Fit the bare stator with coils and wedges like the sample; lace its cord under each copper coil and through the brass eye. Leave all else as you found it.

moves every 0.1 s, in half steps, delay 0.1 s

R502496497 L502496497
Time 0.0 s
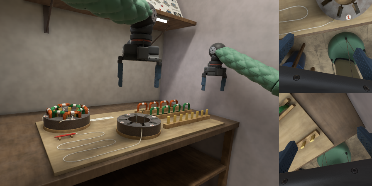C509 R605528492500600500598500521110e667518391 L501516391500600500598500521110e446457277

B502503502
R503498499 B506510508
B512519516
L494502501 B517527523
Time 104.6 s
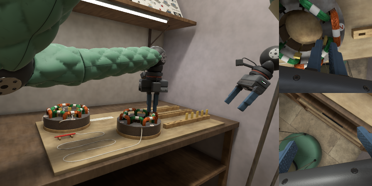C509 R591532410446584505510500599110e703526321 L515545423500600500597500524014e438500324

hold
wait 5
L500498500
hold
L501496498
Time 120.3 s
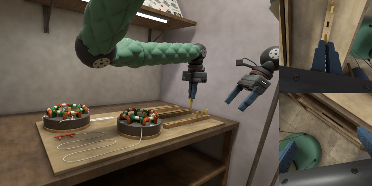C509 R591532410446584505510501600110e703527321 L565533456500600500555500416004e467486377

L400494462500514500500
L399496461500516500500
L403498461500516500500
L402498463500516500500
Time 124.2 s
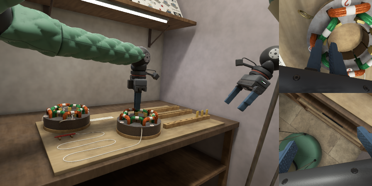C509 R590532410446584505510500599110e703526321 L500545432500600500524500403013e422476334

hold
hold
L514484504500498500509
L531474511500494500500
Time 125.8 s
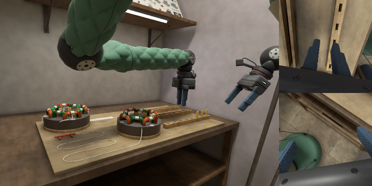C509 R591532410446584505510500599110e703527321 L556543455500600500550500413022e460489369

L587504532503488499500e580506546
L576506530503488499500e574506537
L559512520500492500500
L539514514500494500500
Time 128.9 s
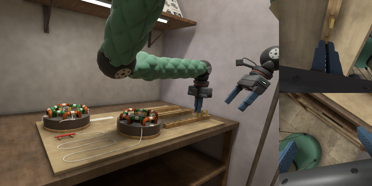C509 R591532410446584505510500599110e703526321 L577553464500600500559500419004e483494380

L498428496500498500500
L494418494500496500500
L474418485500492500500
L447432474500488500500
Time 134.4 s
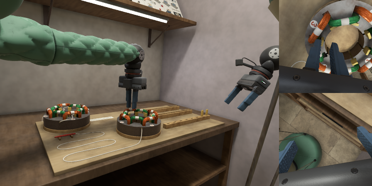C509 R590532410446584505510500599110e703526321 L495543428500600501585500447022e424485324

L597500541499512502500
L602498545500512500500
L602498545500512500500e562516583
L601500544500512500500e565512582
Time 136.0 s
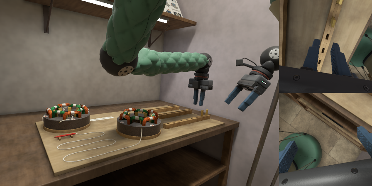C509 R591532410446584505510500599110e703527321 L580545468500600499562499421022e487492383

L519508508
L504500501
L499498497500500500500
hold
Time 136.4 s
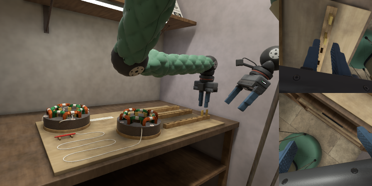C509 R591532410446584505510500599110e703527321 L586547471500600500559500420022e492492385

L499498497
L499510497
L498522496
L498526496e507502500
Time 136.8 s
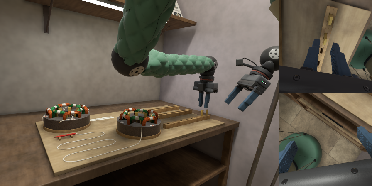C509 R591532410446584505510500599110e703527321 L586548471500600500559500419022e493493385

L499520497
L499510497
hold
hold
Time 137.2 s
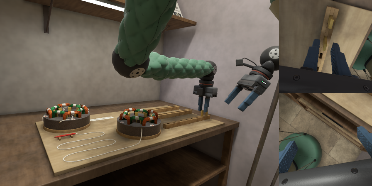C509 R591532410446584505510500599110e703527321 L586554470500600500559500419022e493494385

L499498497500500500478
hold
hold
hold
hold
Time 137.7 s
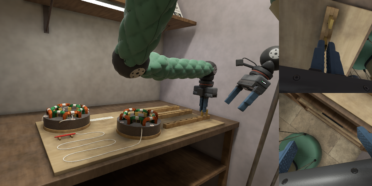C509 R591532410446584505510500599110e703527321 L586554470500600500559500420004e493494385

hold
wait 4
L497496498
L495496497
hold
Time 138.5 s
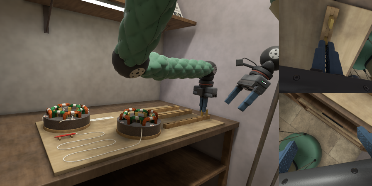C509 R591532410446584505510500599110e703527321 L586554470500600500559500420004e493494385

hold
L499476497
L499454497
L498434496500496500500
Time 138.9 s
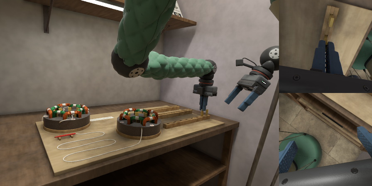C509 R591532410446584505510500599110e703527321 L586552470500600500559500419004e493493385

L496424495500490500500
L480420487500482500500
L459428475500476500500
L434454463500472500500
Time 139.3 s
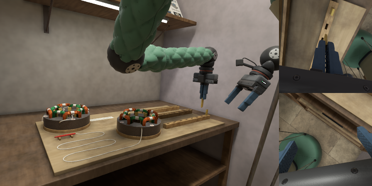C509 R591532410446584505510501600110e703526321 L584537469500600500565500424004e489490386

L414480452500470500500e433512457
L408496447500468500500
L407498445497468501500
L409498446497470501500
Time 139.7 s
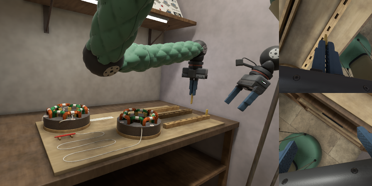C509 R590532410446584505510500599110e703527321 L565531458500600501582500443004e474493376

L408498447500470500500
L406498446500468500500
L407500445500468500500
L408498447500470500500
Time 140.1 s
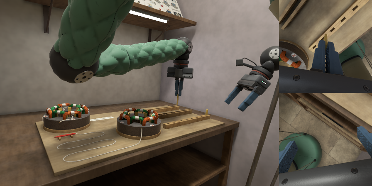C509 R591532410446584505510500599110e703526321 L545531447500600500594500465004e459497360

L409498449499470502500e440500431
L409498449499468502500e441496429
L406498446500468500500
L409498446500470500500
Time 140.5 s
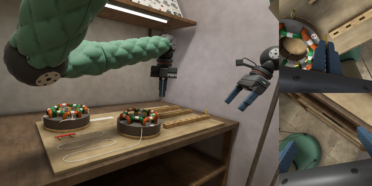C509 R591532410446584505510500600110e703526321 L524531436500600500599500488004e446498343

L409498446500470500500
L406498446500468500500
L409498449500470500500
L419500453499474502500
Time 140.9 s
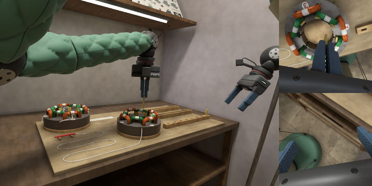C509 R591532410446584505510500600110e703526321 L504531424500600501599500512004e435497324

L435500461499480502500
L451508472
L472516484500496500500
L490512493
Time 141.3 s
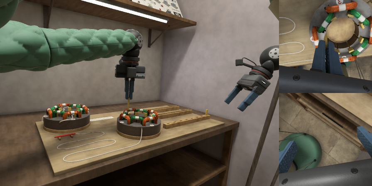C509 R590532410446584505510500599110e703526321 L491533417500600500597500523004e428494310

hold
hold
hold
hold
hold
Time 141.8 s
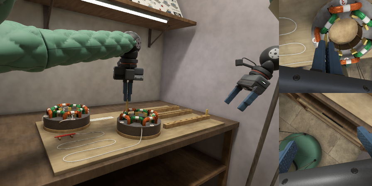C509 R590532410446584505510500600110e703526321 L490534417500600500597500524004e427494309

hold
L503498499
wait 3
L504504498
L504510498
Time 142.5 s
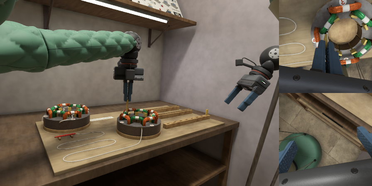C509 R590532410446584505510500599110e703526321 L490534417500600500597500524004e427494309

L503518499
L501522498
L501522498
L501520498
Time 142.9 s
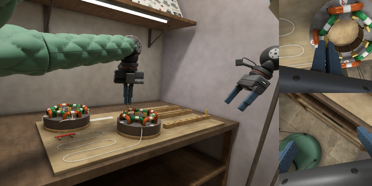C509 R590532410446584505510500599110e703526321 L490538417500600500597500524004e428495308

L503516499
L503514499
L503514499
L501516498e499500504
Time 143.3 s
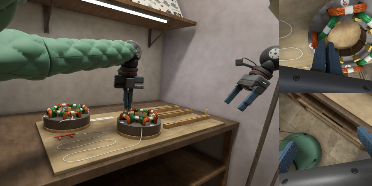C509 R590532410446584505510500599110e703526321 L491542417500600500597500524004e429496307

L501510498
L501504498500500500510
L501498498500500500509
hold
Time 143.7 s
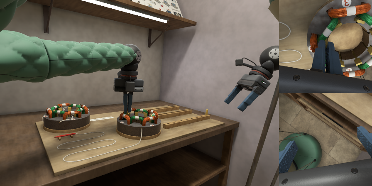C509 R590532410446584505510500599110e703527321 L491545417500600500597500524004e429496307

hold
hold
hold
L514484504500506500509
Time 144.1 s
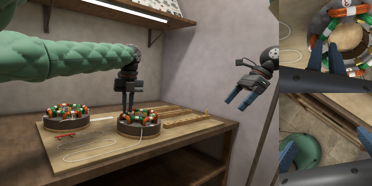C509 R590532410446584505510500599110e703527321 L491545417500600500597500524013e429496307

L530474516500510500500
L555480530500516500500
L577494540500524500500
L587498546500528500500
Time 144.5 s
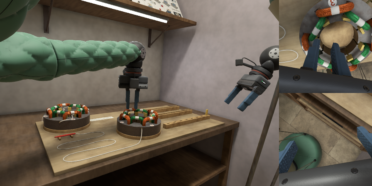C509 R590532410446584505510500599110e703527321 L497542421500600500599500517022e431497314

L592498550500530500500
L594498551500530500500
L592500550500528500500
L594498551500528500500
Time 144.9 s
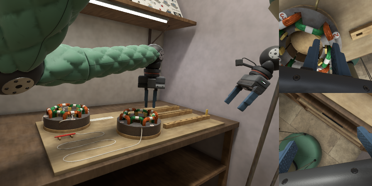C509 R590532410446584505510500599110e703527321 L516542432500600500600500495022e442501331

L591498547500528500500e553498582
L590500546501530498500
L587500549503530499500
L587498549502528501500
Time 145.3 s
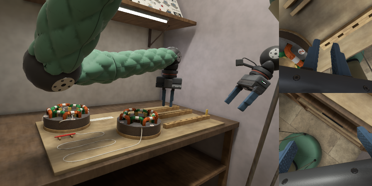C509 R591532410446584505510500599110e703527321 L537543443500600499596500473022e454501349

L590496549500528500500
L591498547501530498500
L590498549501530498500
L590498549501530498500
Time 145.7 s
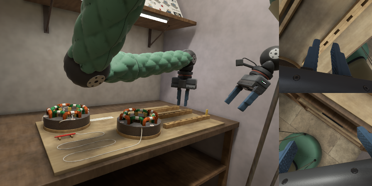C509 R591532410446584505510500599110e703527321 L556543455500600500588500452022e468500365

L589498548501528498500
L589498548500528500500e578472567
L590500549502528501500
L581502545503526499500
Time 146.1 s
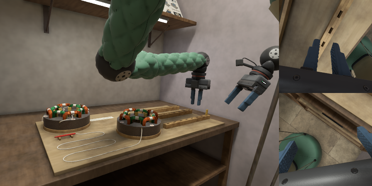C509 R591532410446584505510500599110e703527321 L577544466500600499575499434022e485495380

L572506536501524498500
L555510530501520498500
L538514518501514498500
L519508508
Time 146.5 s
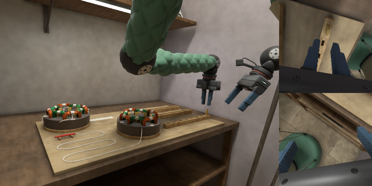C509 R591532410446584505510500599110e703527321 L592546475500600499562500421022e500491389

L504500501
L497498498502500501500
hold
L499498497
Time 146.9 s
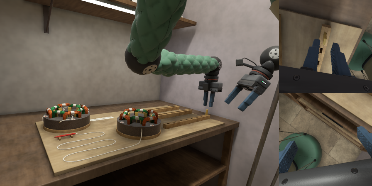C509 R591532410446584505510500599110e703527321 L595547477500600500559500420022e502491390

L499510497
L497522498
L497524498
L497518498
